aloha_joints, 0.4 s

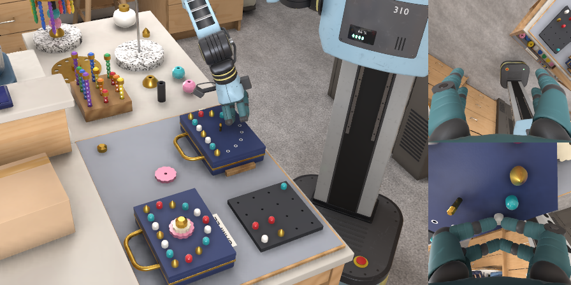R joints 84 85 -95 125 -78 75 15, 343 -263 61, -12 32 -94, -93 -37 0, 4, tips 19 -11 107, 19 9 107, -19 4 107, -19 -4 106. L joints 145 38 -126 84 -50 98 -55, 474 234 343, 0 0 -100, 0 -100 0, 112, tips 19 66 131, 19 -66 131, -19 -66 131, -19 66 131. Torso joints 618. Base. Camera 1408 128 920, -71 -31 -64, -42 90 3
[2.531, 0.670, -2.199, 1.472, -0.879, 1.709, -0.957, 1.00, 0.019, 0.066, 0.131, 0.019, -0.066, 0.131, -0.019, -0.066, 0.131, -0.019, 0.066, 0.131, 1.463, 1.481, -1.657, 2.182, -1.356, 1.309, 0.262, 0.03, 0.019, -0.011, 0.107, 0.019, 0.009, 0.107, -0.019, 0.004, 0.107, -0.019, -0.004, 0.106, 0.618, 0.000, 0.000, 0.000]

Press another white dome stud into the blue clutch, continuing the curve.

[2.522, 0.657, -2.198, 1.456, -0.877, 1.710, -0.962, 1.00, 0.019, 0.066, 0.131, 0.019, -0.066, 0.131, -0.019, -0.066, 0.131, -0.019, 0.066, 0.131, 1.424, 1.464, -1.681, 2.153, -1.381, 1.264, 0.239, 0.00, 0.019, 0.002, 0.097, 0.019, -0.010, 0.090, -0.019, -0.013, 0.090, -0.019, 0.012, 0.090, 0.618, 0.000, 0.000, 0.000]
